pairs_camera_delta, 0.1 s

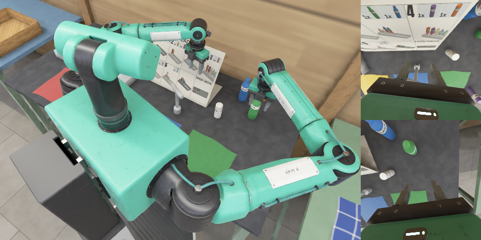R 333 -64 1041, 5 55 83, 84 43 -33, 56. L 74 -249 1181, 0 61 79, 70 56 -43, 52. Base. Camera 1008, 0 -61 -79

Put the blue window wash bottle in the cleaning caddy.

R: position x=+0 y=+0 z=+0 rotation rx=+0.0 ry=+0.0 rz=+0.0 | L: position x=+0 y=+0 z=+0 rotation rx=+0.0 ry=+0.1 rz=+0.0 | base forward=+5 left=-46 turn_left=-0.8
